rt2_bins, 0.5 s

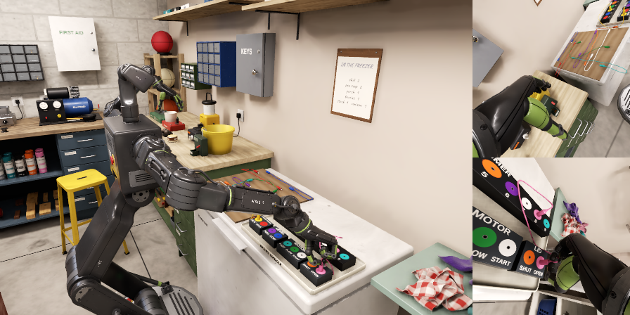R 395 -683 68, -7 -36 -93, 97 -23 2, 0, tips 17 36 105, 19 53 106, 7 44 69, -9 40 61, -20 39 54. L 296 403 367, -1 0 -100, -87 49 1, 96, tips 15 12 123, 21 -106 124, 4 -106 125, -13 -107 122, -28 -104 102. Base. Camera -200 -1198 686, 46 82 -34, 87 -49 0

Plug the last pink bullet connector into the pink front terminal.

0 129 127 125 128 128 128 255 128 128 128 128 128 128 128 128 124 128 129 126 127 130 126 128 128 128 128 128 128 0 128 128 128 128 128 128 128 128 128 128 128 128 128 128 128 128 128 128
